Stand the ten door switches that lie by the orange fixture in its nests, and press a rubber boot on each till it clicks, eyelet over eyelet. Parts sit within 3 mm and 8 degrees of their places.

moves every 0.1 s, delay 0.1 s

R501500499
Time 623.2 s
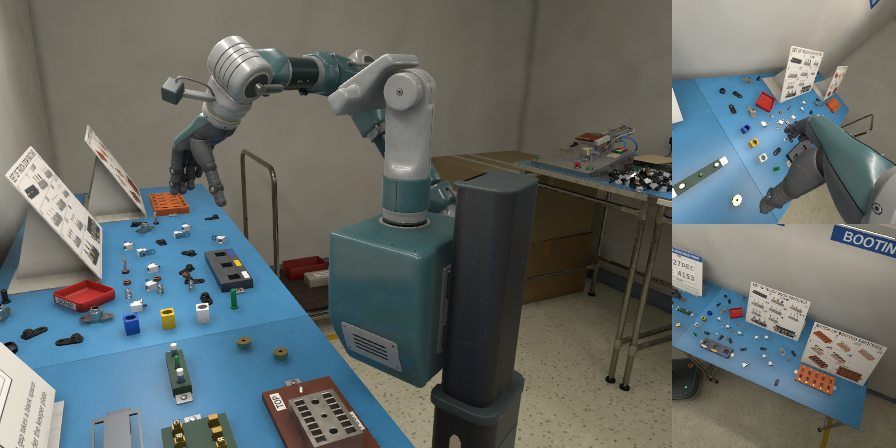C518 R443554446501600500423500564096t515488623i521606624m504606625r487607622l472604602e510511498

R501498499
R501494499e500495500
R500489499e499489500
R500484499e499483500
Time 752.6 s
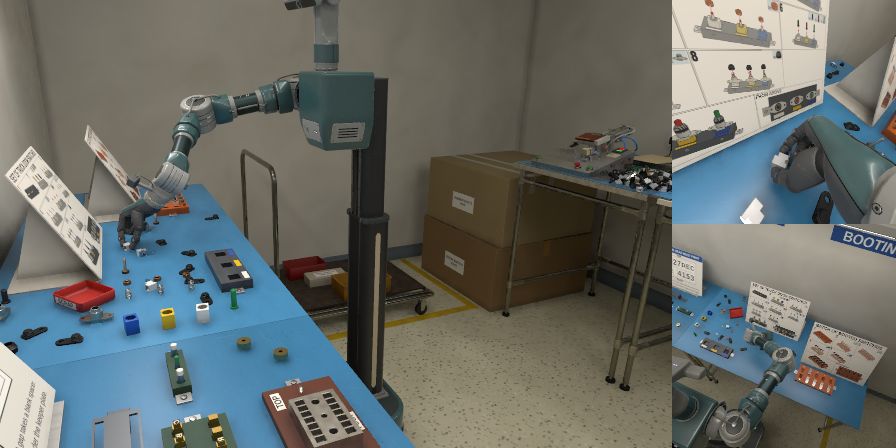C518 R359621569482594471415500553011t515528625i515565626m507543574r490540566l478539559e394540645

Rt500505500i501493500
Rt500505499i501494498
Rt501510497i502489496m500500497r500500497l501501498
Rt501515495i502485494
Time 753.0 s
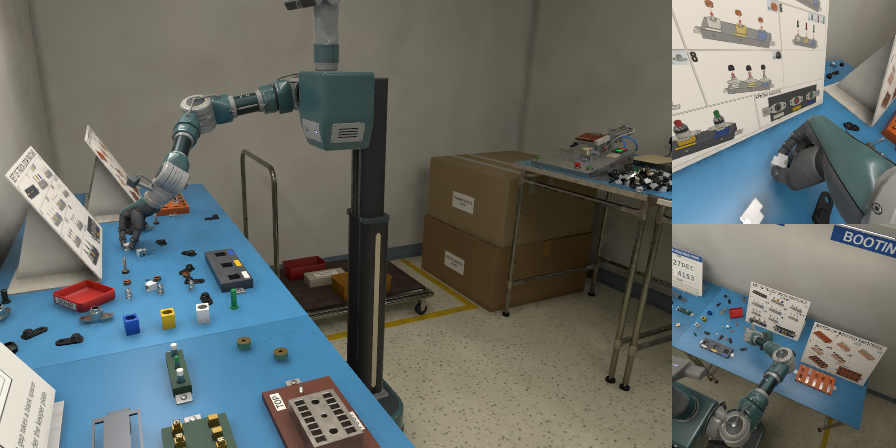C518 R359620569482594471415500553008t515529625i516561626m507544574r490540566l478539559e394540645

Rm500500497r500500497l501501497
R501493500t501517495i502484495m500500497r500500497
R501481500m500500497l500500498
R508477506501504499500t502516495m500500497r500500497l500500498
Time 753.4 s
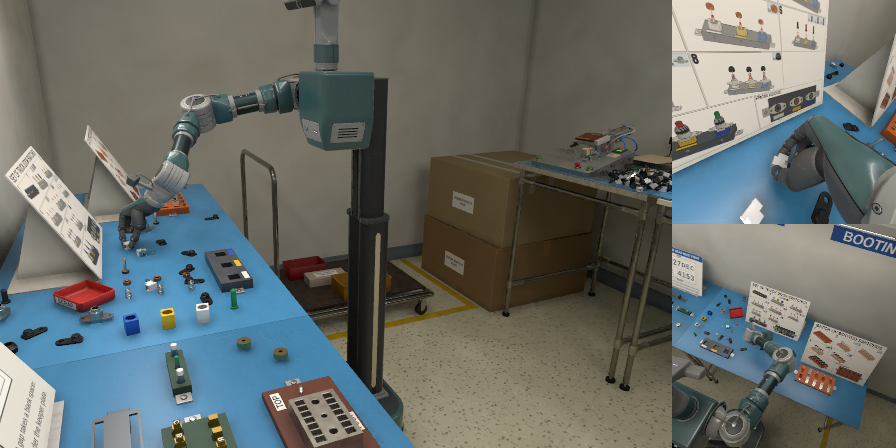C518 R359619569482594471415500553007t515530625i515560626m507544569r490540562l479540556e394540645

R521483517504511496500
R532490530507518494500m500500497r500501497l500501498
R537492541509523493500
R537493549509525491500m500500497r500501498l500501498
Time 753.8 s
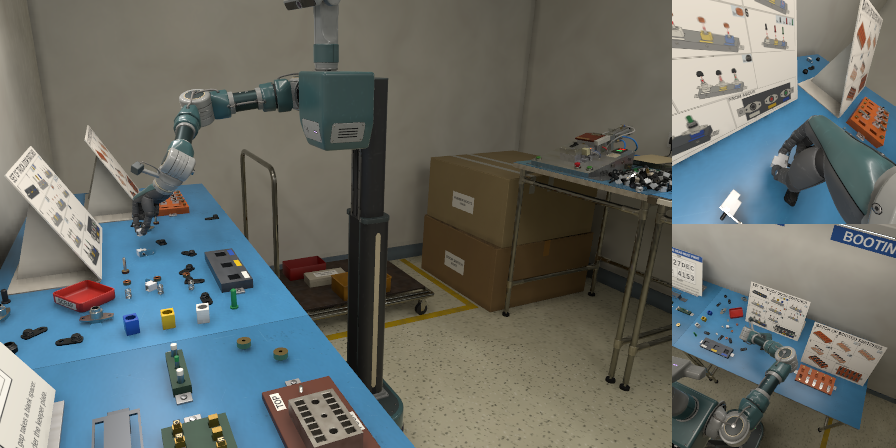C518 R368612579483597481426501567007t515530624i515561626m507544566r490541559l478540554e393536647

R534494554508526490500e495491519
R531495556507528489500e495478516
R529495557506531488500m500501498r500501499l500501499e495472520
R527496555505533486500e496475526
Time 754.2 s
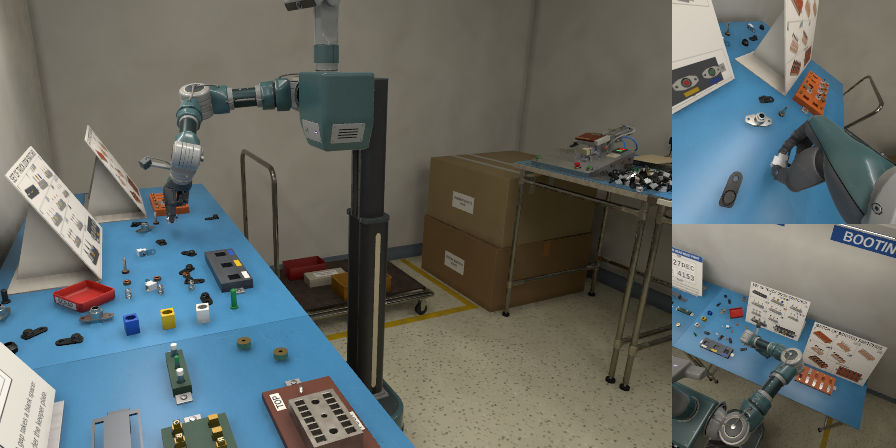C518 R381610602492600496457501590007t515530624i515561626m507544564r490541557l478541552e391531655

R525497553504534485500e497489534
R521497548502535484500r500501499
R519500544500535483500
R516500537498535483500
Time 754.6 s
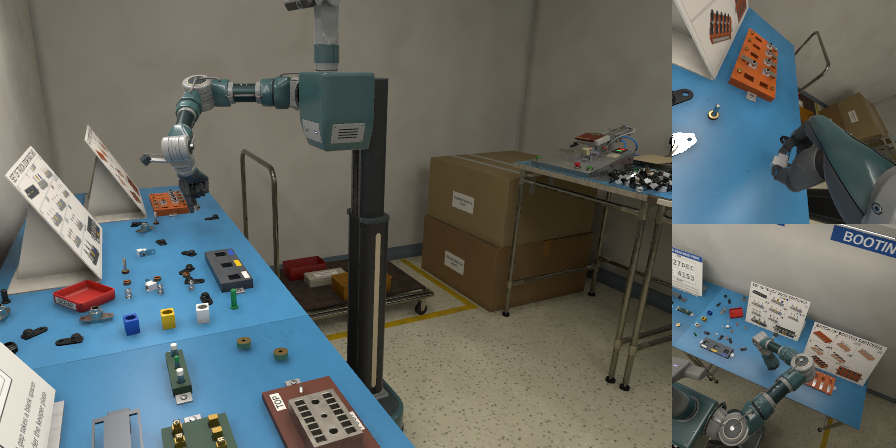C518 R391609623512599498504501600008t515530624i515561626m507545562r490542556l478542551e389526669

R514501531496534484500
R513502525494534484500
R512502521492534485500
R511502517490533486500
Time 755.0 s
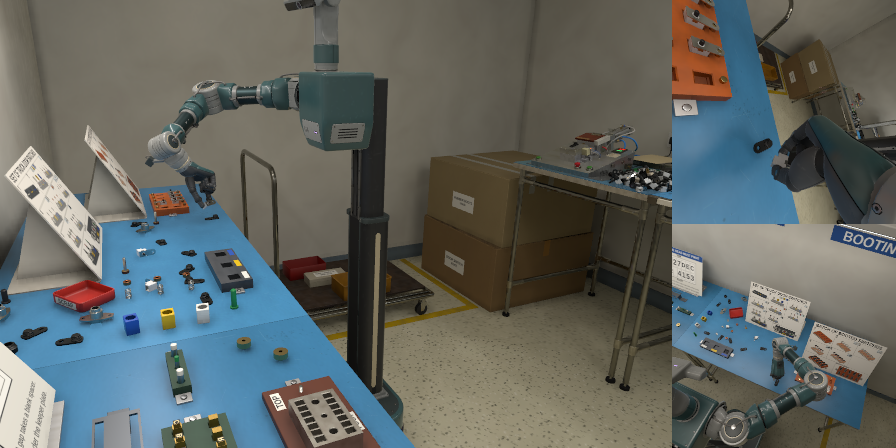C518 R397609635530593481552501586008t515530624i515561626m507545562r490543556l478542551e392530689

R512503513489533488500
R512504508487533489500
R512504503486533491500
R512505498484533493500
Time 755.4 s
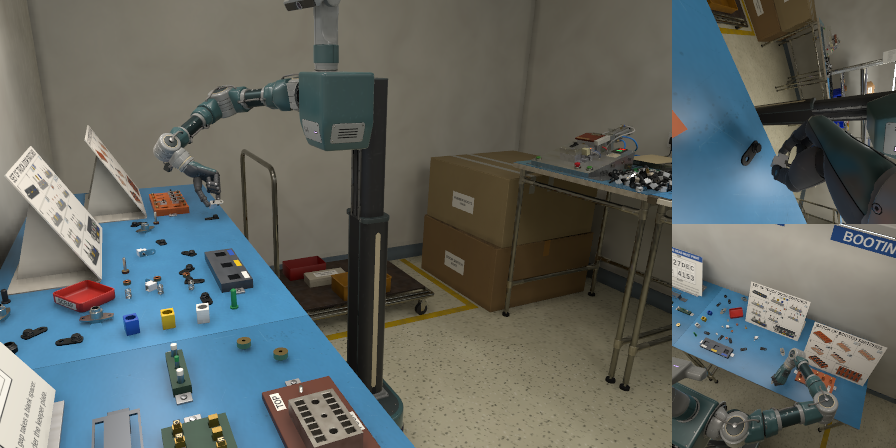C518 R401610639529582451586501551008t515530624i515561626m507545562r490543556l478542551e401535709

R513506493483533494500
R513506489482532496500
R513507484482532499500
R514507479482533501500
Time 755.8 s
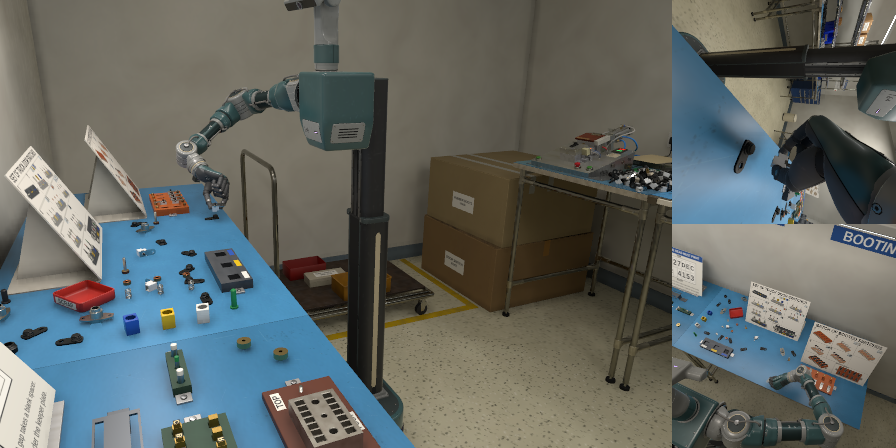C518 R405612635504565424600500506008t515530624i515561626m507545562r490543556l478542551e413538725

R515508474482533503500
R514508471483531505500
R513508469485528506500
R512509472489522506500
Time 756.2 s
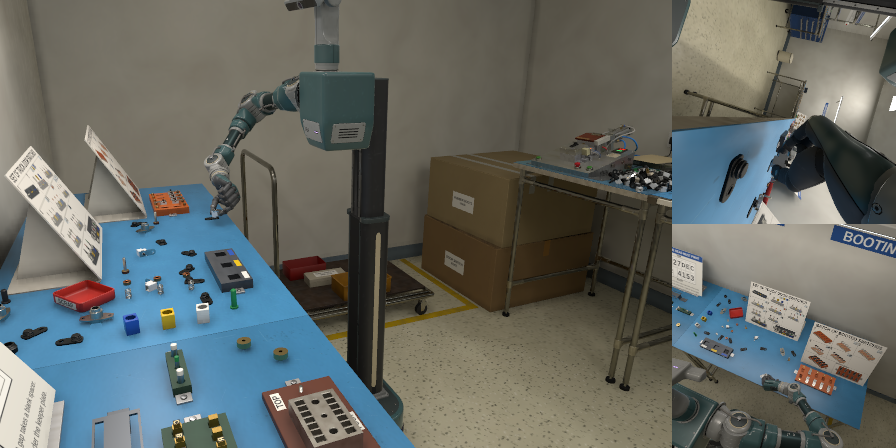C518 R408615624465545418592500460008t516530624i515561626m507545562r490543556l478542551e423541733

R510508477492516505500
R507508485495510504500
R505511493
R503510497499501501500
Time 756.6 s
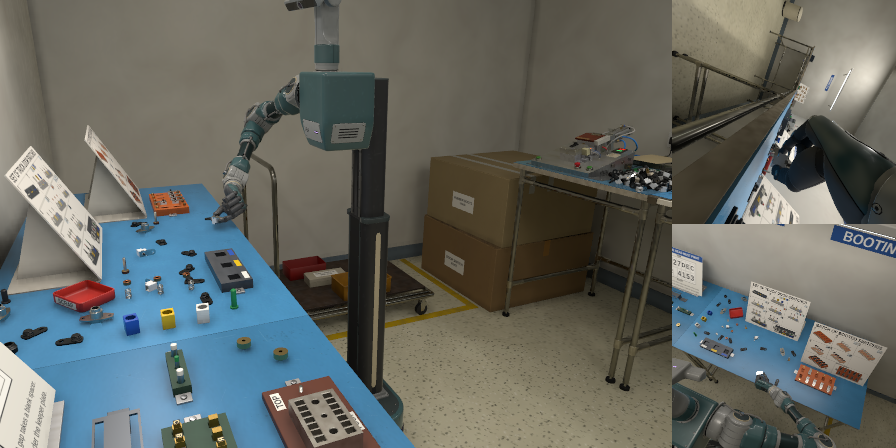C518 R410618616445535424581500442008t516530624i515561626m507545562r490543556l478542551e428553733

R501506498499500501500
hold
R502499499
hold
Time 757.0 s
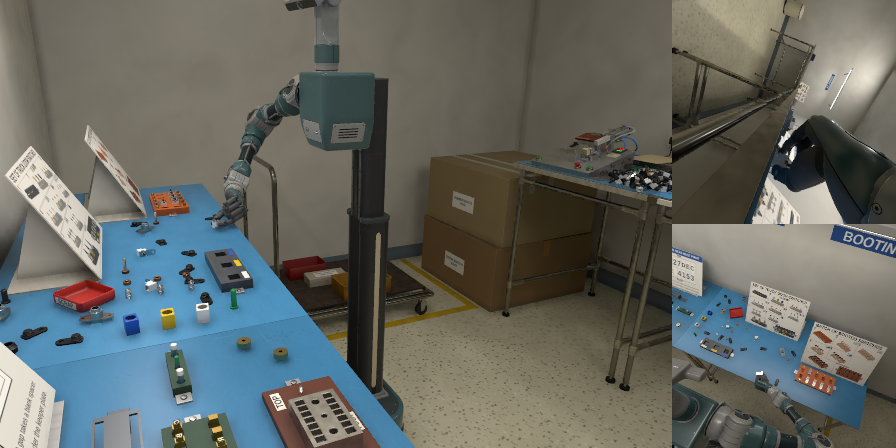C518 R410620616445534424581500441008t516530624i515561626m507545562r490543556l478542551e429556733

hold
hold
R502502499500500499500
R502504499
R501505500500500499500
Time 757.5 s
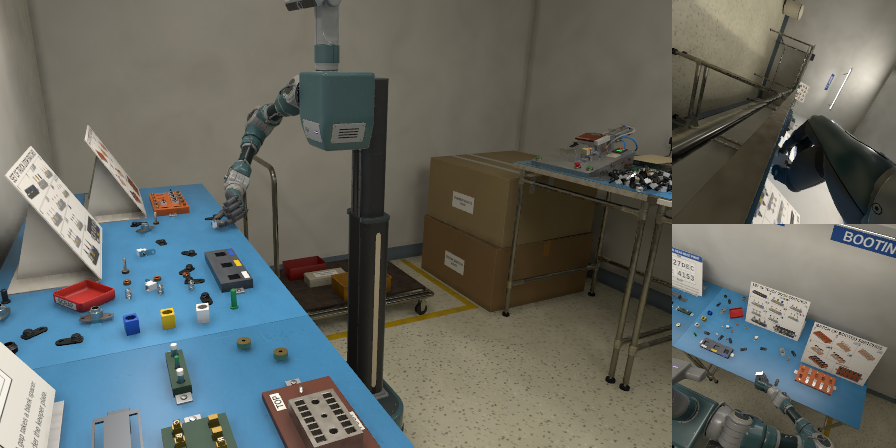C518 R411621616445534424581499442008t516530624i515561626m507545562r490543556l478542551e429556733

R501504500
R501503500
R501499500
hold
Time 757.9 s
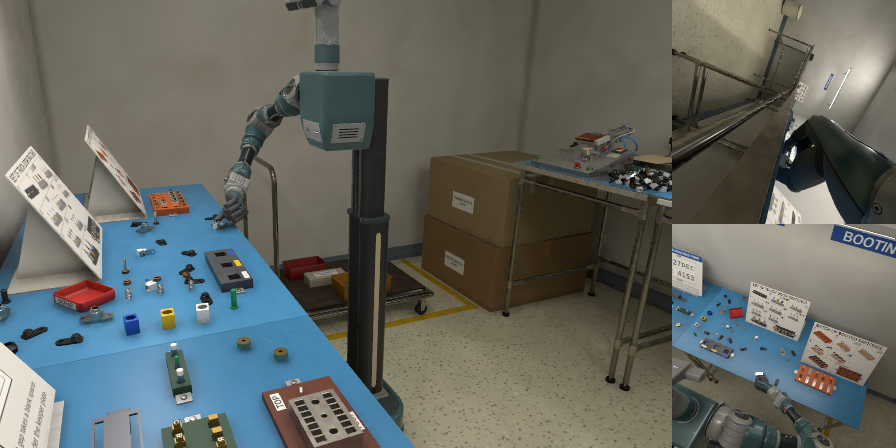C518 R411622616446534423581499442008t514530624i515561626m507545562r490543556l478542551e429557732

hold
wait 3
Rt501509498i502490497
Rt500502500i500498500
Rt500499500i500501500
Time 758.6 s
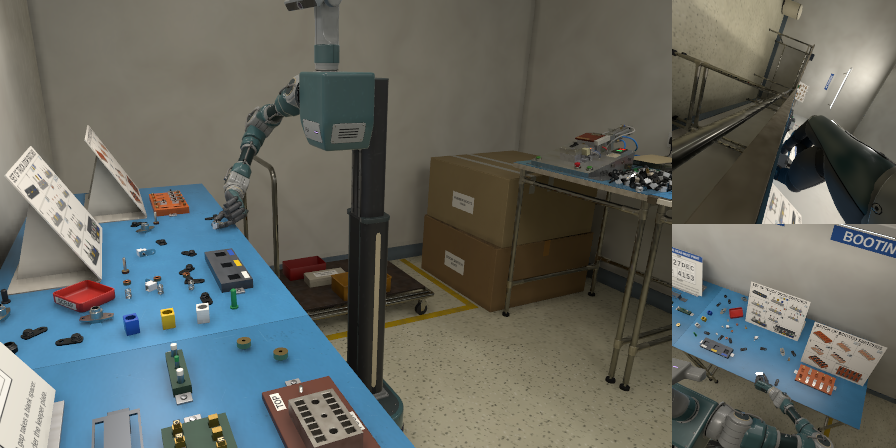C518 R411622616445535424581499442008t515530624i515561626m507545562r490543556l478542551e429556732

Rt500499500i499501500
Rt500498499i500502499
Rt500498500i500502500
Rt500494500i500508500m500499503r500499502l500499502
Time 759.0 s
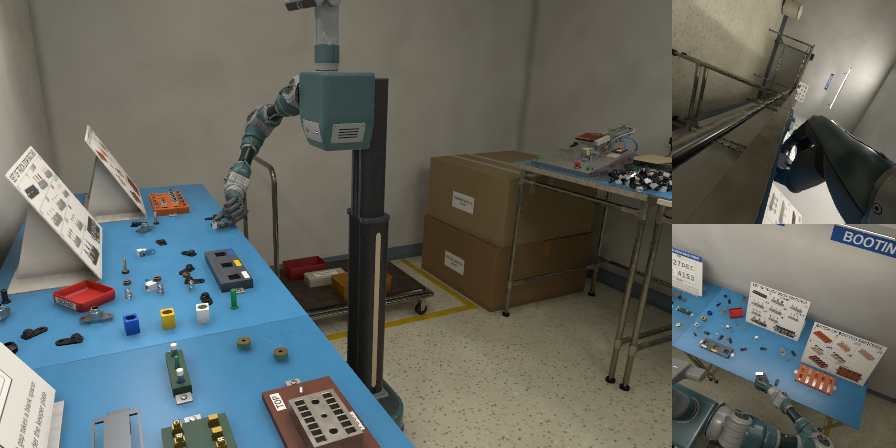C518 R411622616445535424581499441011t515528625i515563626m507545562r490543556l478542551e429556732

Rt500496500i500506499m500499504r500499504l500499503
Rt500499500m499499508r500497505l501498505
Rm499499507r500499506l500499503
R503499502m500500506l500500503
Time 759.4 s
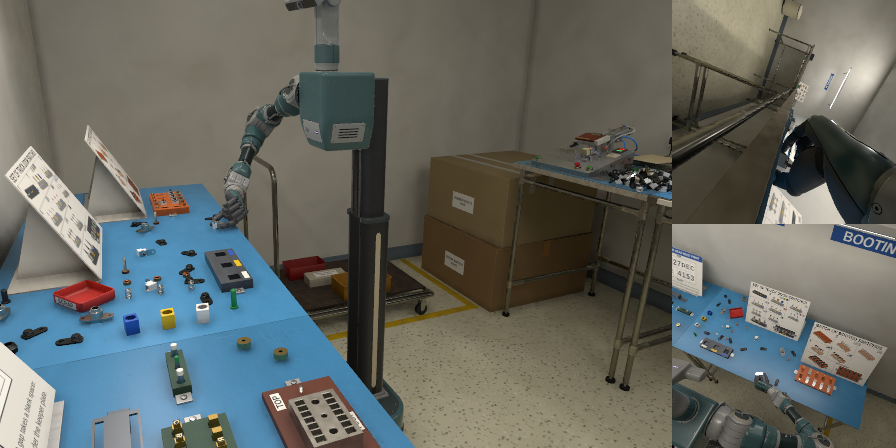C518 R411622616445535424581499441018t515524624i515569625m507544567r490541560l478541554e429556732

R509497510i500499500m500500502r500501503l500500502
R513493514502500500500m500500502r500500502
R511486511506500497500m500500502r500500502
R506480505510500493500l501500501
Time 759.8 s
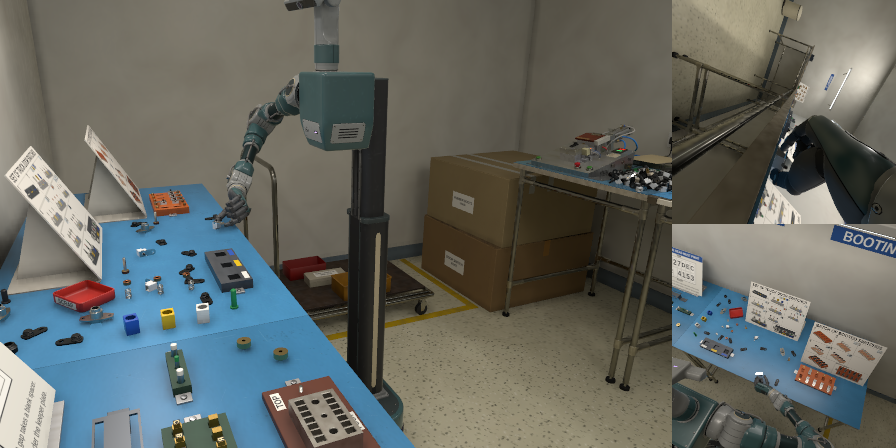C518 R413620620445535424581499441017t515525625i515569625m506543572r490541565l478540558e431553735

R503479502511499492500
R500485500510496494500
R499492499508492495500l500499501e485482493
R498495498507489495500e486488492
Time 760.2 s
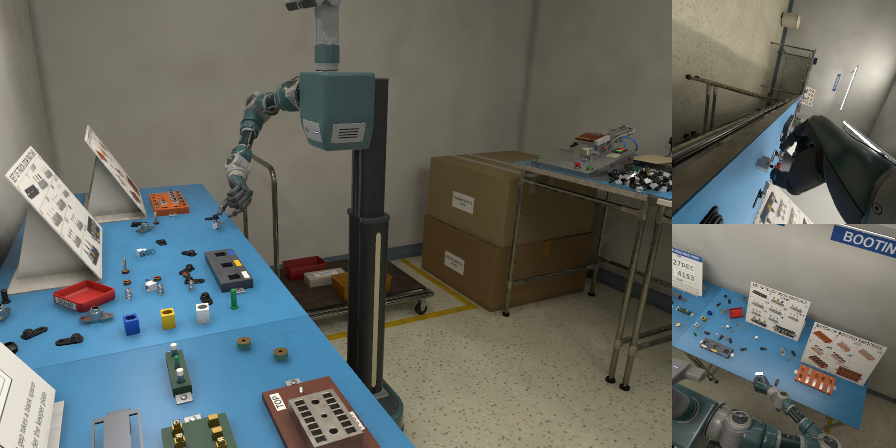C518 R415614622451551429583500444017t515525625i515569625m507543574r490541566l479540559e426541736

R498497497508486495500e485492490
R496496495512479494500
R494495494518473493500
R492494493521469495500
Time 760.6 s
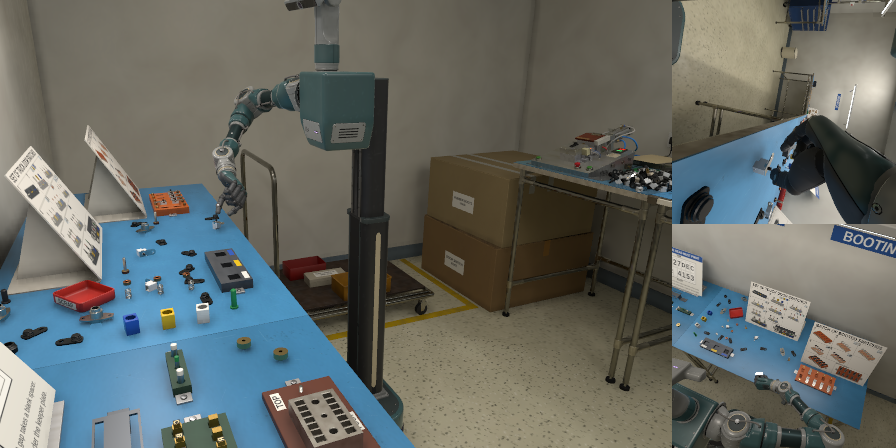C518 R414612621471562427593500463017t515525625i515569625m507543574r490541566l479539559e418537730

R493495492522468497500
R494494492522468500500
R496494491522469502500
R497495491522469504500
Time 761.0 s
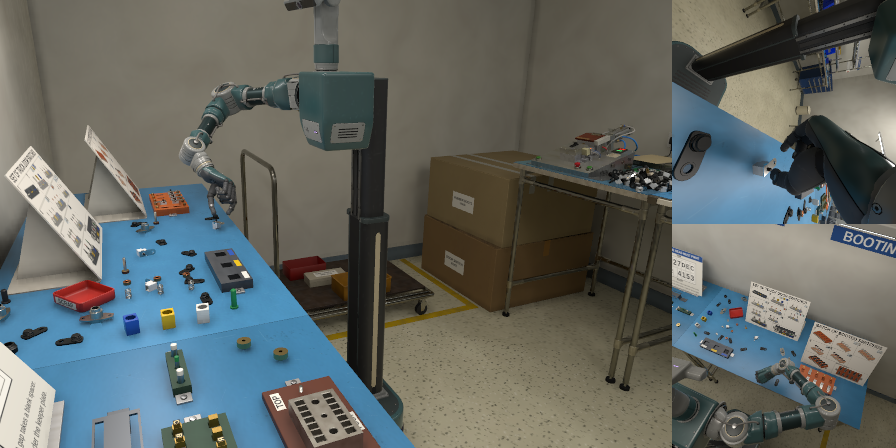C518 R412611619504583445600501507017t515525625i515569625m507543574r490541566l479539559e401532711

R498496490521468506500
R498496490520468509500
R499497490518469511500
R500497491515472511500e494484442
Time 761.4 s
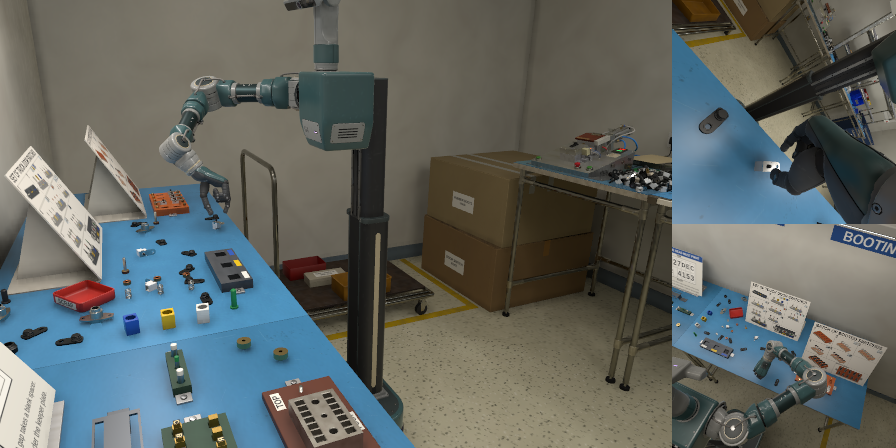C518 R410610617513596476586500551017t515525625i515569625m507543574r490541566l479539559e391526684

R501498493512476510500e498487452
R501499495509482509500
R502501497506487507500
R502504499
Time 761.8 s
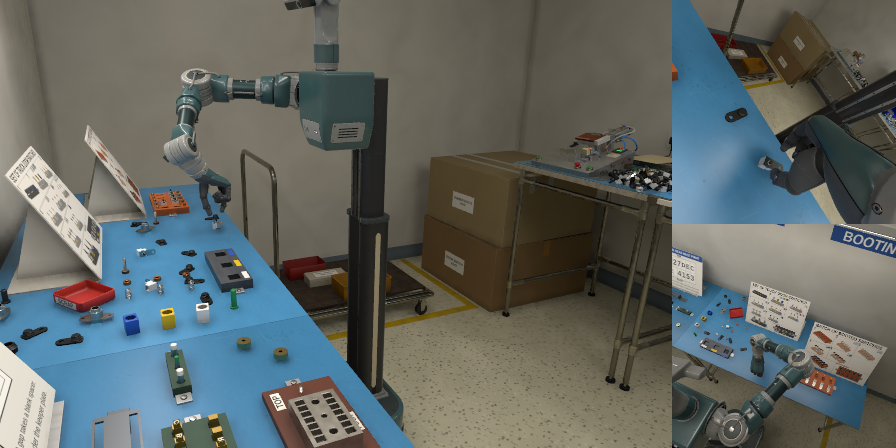C518 R409609615503600497563500577017t515525625i515569625m507543574r490541566l479539559e390521663

R501506499
R501505500500500500500
R502502499
hold
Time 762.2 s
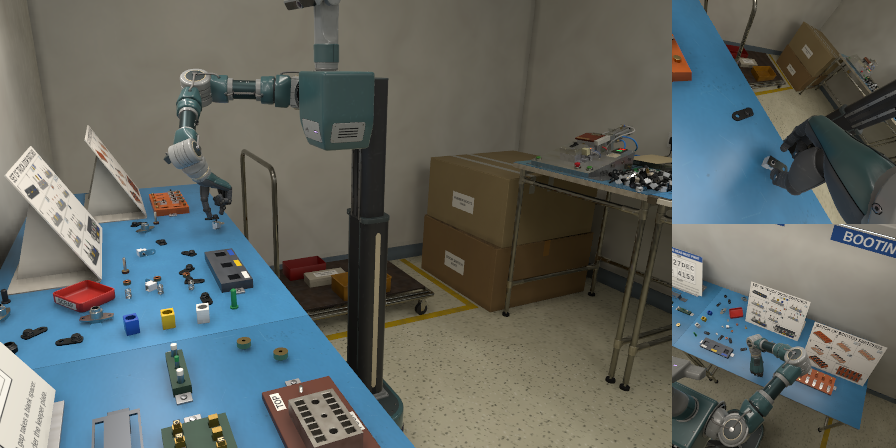C518 R409611615500600500559500581017t515525625i515569625m507543574r490541566l479539559e390521660

R502500499
hold
hold
R502509500
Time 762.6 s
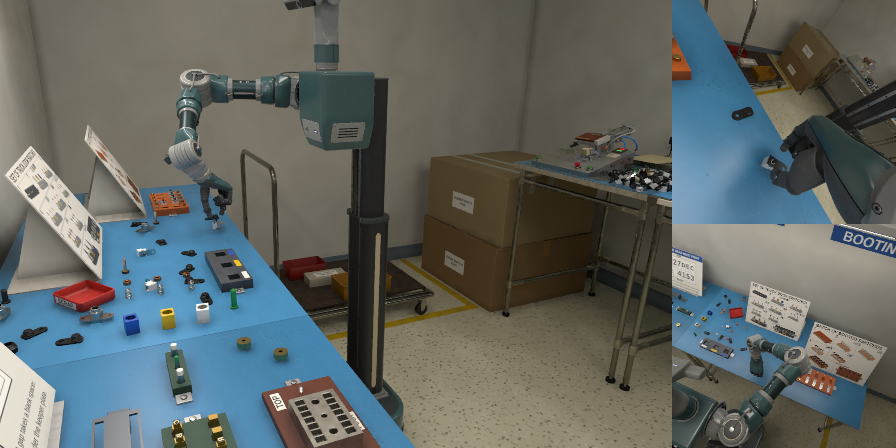C518 R409612615500600500559500581017t515525625i515569625m507543574r490541566l479539559e390522660

R502517500
R502517499
R501510499
hold
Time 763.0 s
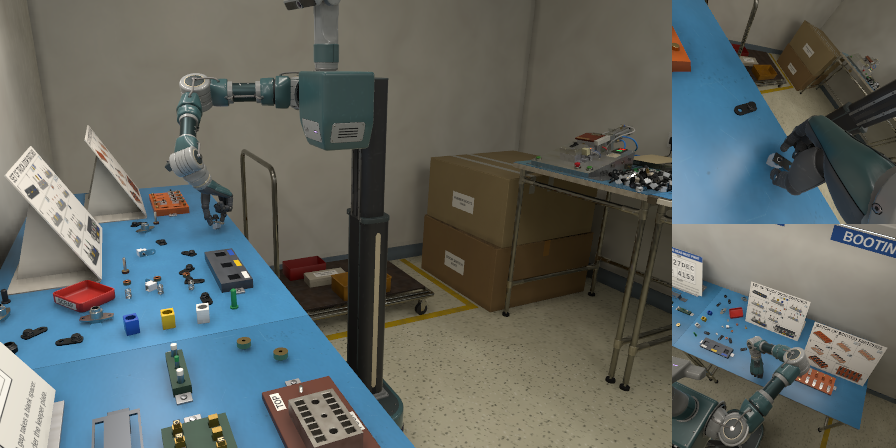C518 R409617614500600500559500581017t515525625i515569625m507543574r490541566l479539559e390525659

R501501500
R501500500
hold
Rt500503500i500499500
Rt500505500i500496500
Rt500505500
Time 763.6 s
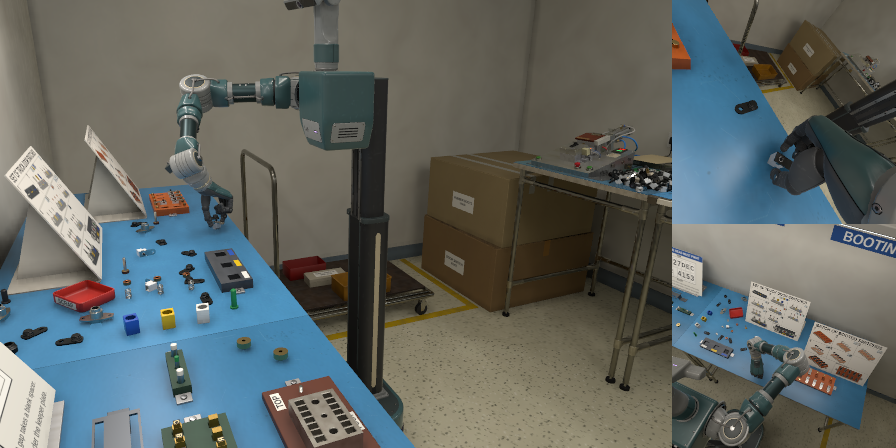C518 R409618615500600500559500581016t515525625i515569625m507543574r490541566l479539559e390526659

Rt500505500i500496500
Rt500504500i500496500
Rt500505500i500496500
Rt500505500i500496500
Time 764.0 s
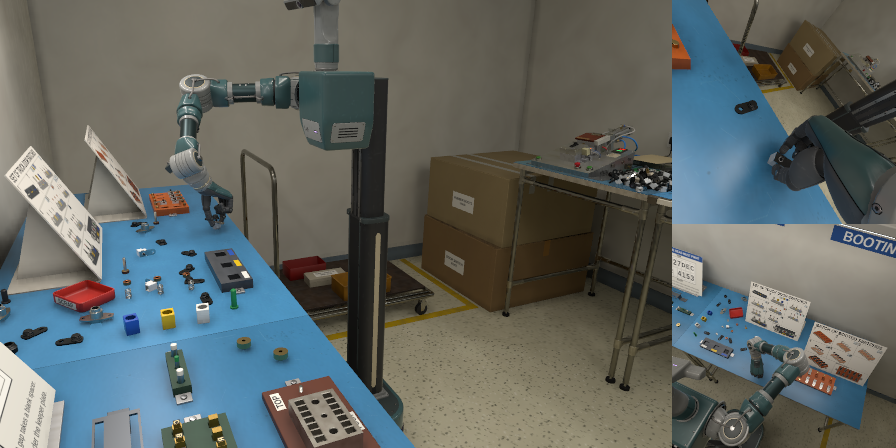C518 R409618615500600500559500581007t515531625i516564625m507543574r490541566l479539559e390526659

Rt499505500i500496500
Rt500503499i500497499
Rt501508497i501492497m500500498r500500498l500500499
Rt501513495i502488496m500500497r500500497l501500497
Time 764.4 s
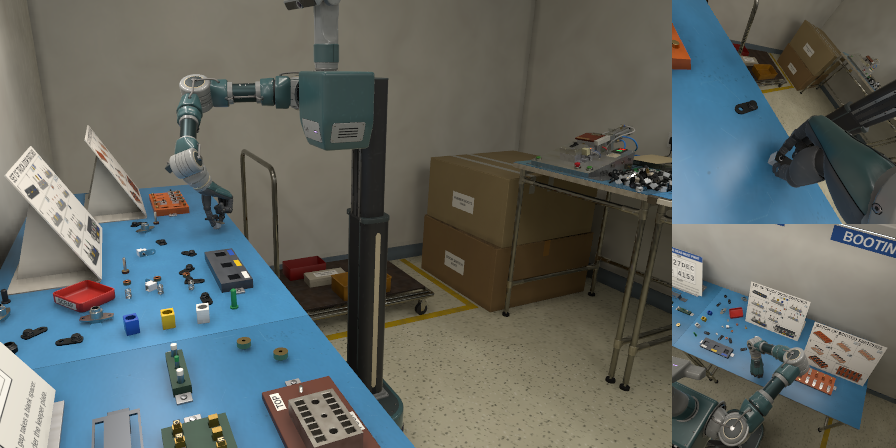C518 R409618615500600500559500581004t515534625i515562626m507543574r490541566l479539559e390526659

Rt501514495i502487496m500500497
R501498500i502487496m500500497r500500497l501501497
R501487500m500500497r500500497
R499477501500502500500m500500497l500500498
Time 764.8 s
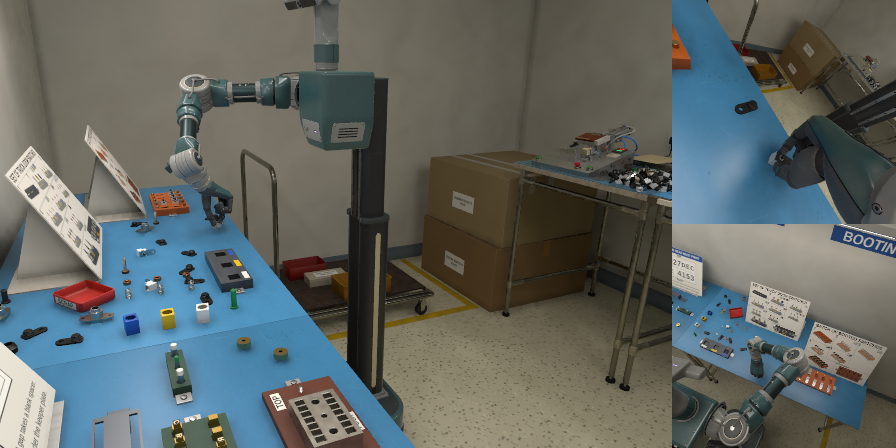C518 R409618615500600500559500581002t515535624i515561625m507543571r490540563l479539556e390526659

R491476510500510500500m500500497r500500497l500500498
R480481521500520501500
R471485531500529500500t502513496m500500497r499501497l500501498
R465487535500535500500
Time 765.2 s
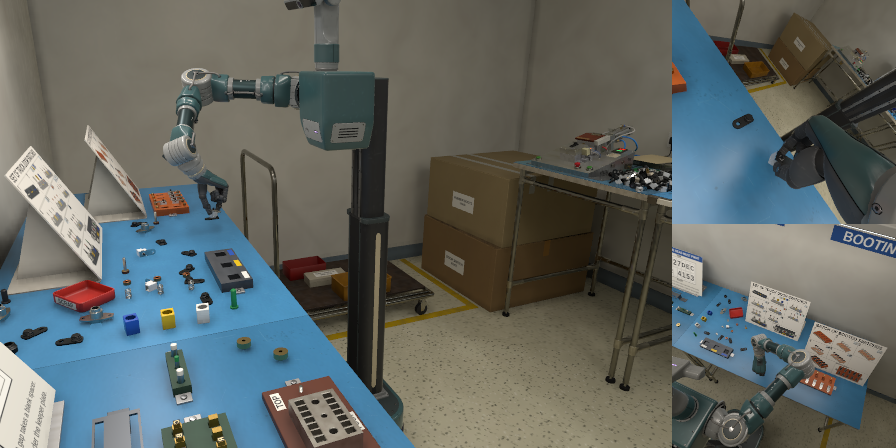C518 R405609619500600500570500572002t515535624i515561625m507544567r491540559l479540554e390520668

R463489537500537500500m500500497l500501498e508496551
R464490537500537500500m500501498r500501498e511496548
R465492537500537500500
R464494537500536500500
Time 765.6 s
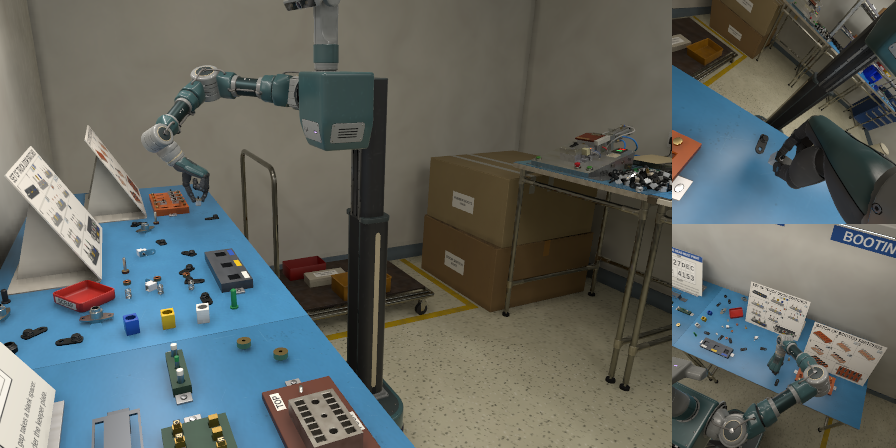C518 R389605634500600500596500527002t515535624i515561625m507544564r490541557l478541552e393518690

R463497537500536500500
R463499537500537500500
R464500537500537500500
R464501537500536501500
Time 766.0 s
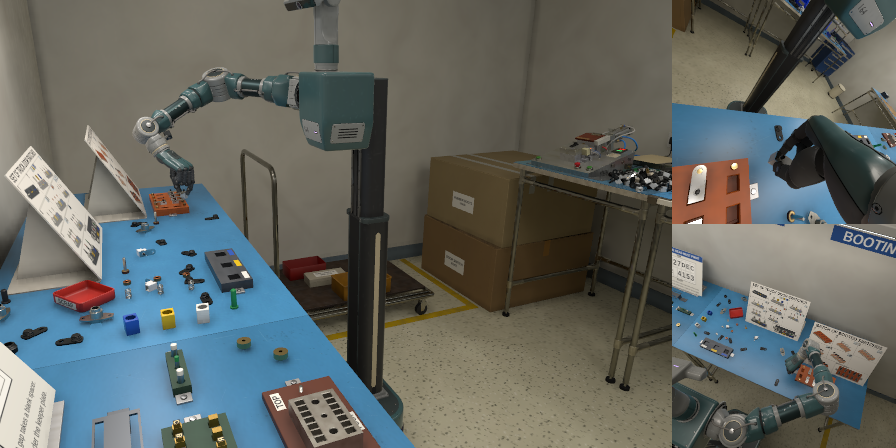C518 R373603650501600500597499474003t515535624i515561625m507545563r490542556l478541551e398520705

R464503537500536501500
R465505537500536501500e507506513
R468506534500533500500
R472507528500528500500
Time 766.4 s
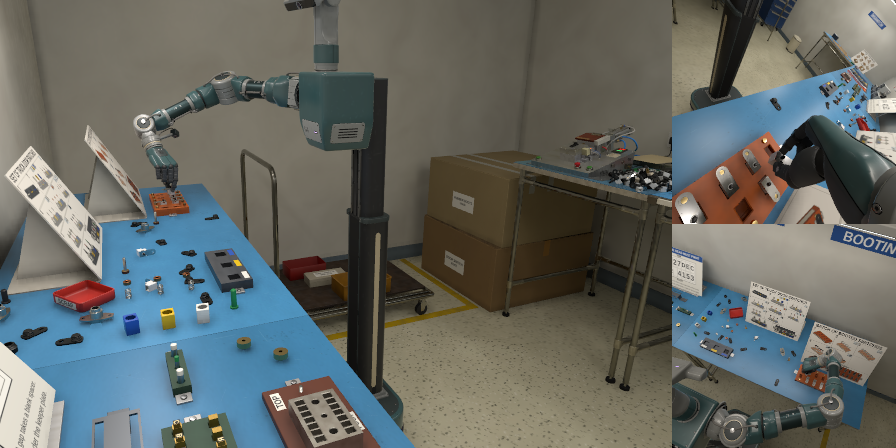C518 R357605666500600499570499429003t515535624i515561625m507545563r490542556l478541551e403523714

R480508521500521501500
R486508514500515501500
R494508507501508501500
R499508502
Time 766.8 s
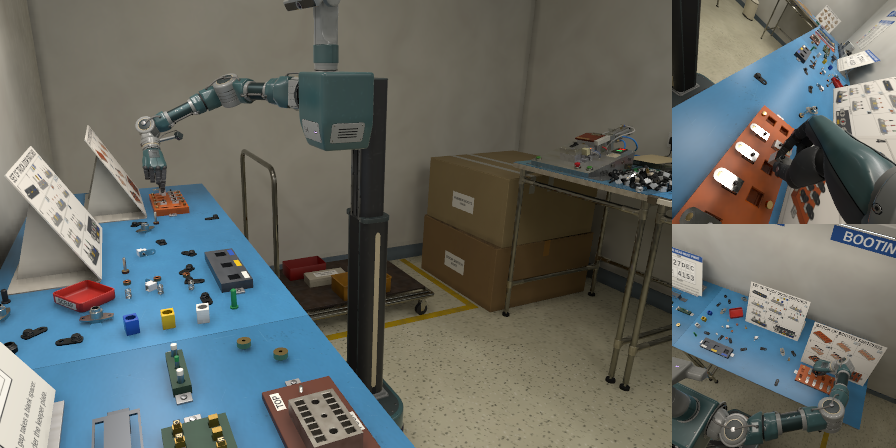C518 R347608676500600499543499410003t515535624i515561625m507545563r490542556l478541551e405526716

R502506499
R502503499
hold
hold
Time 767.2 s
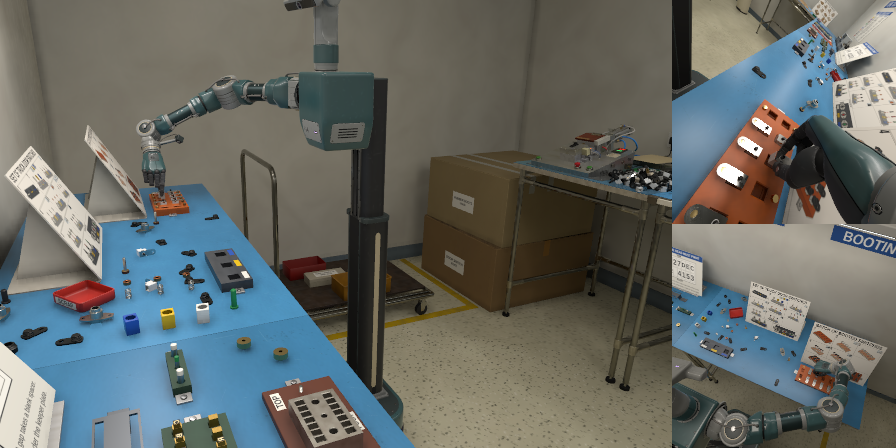C518 R346611676500600500541500409003t515535624i515561625m507545563r490542556l478541551e404527716

hold
R501500499498500499500
R500502499496500498500
R500504500496500498500
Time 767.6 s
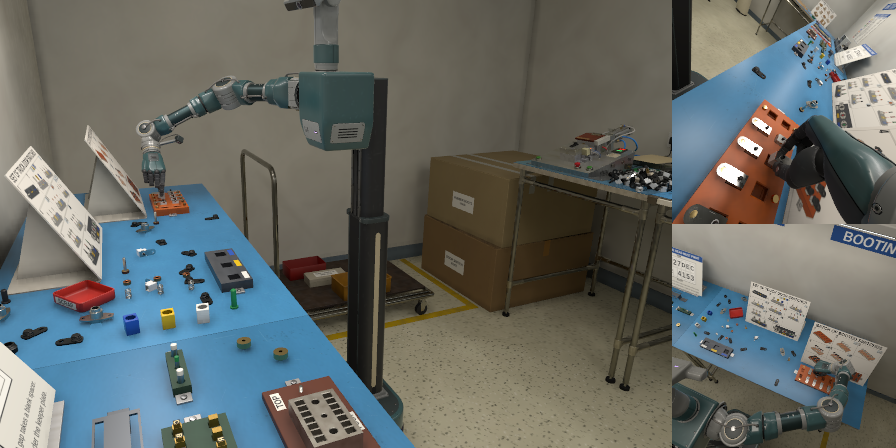C518 R346611676500600498541498409003t515535624i515561625m507545563r490542556l478541551e404528715

R501505500497500499500
R502505500
R503503500
R504501500
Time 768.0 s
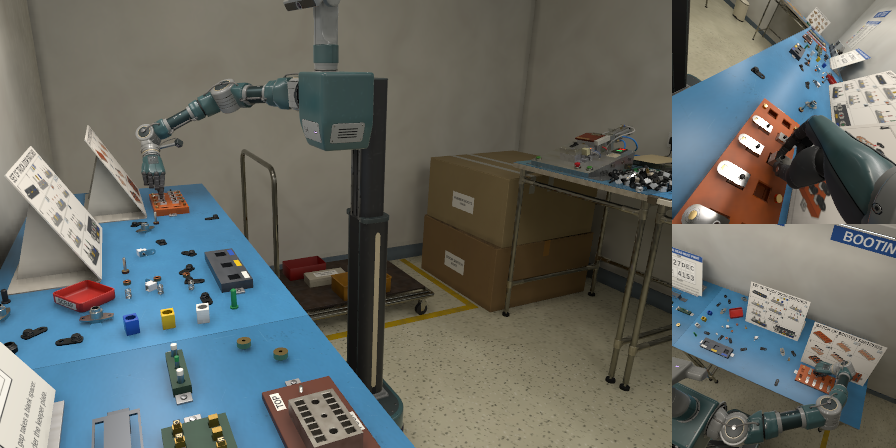C518 R346614676502600494541494409003t515535624i515561625m507545563r490542556l478541551e403530714

R503502499
R502504499
R501503499
R501501499
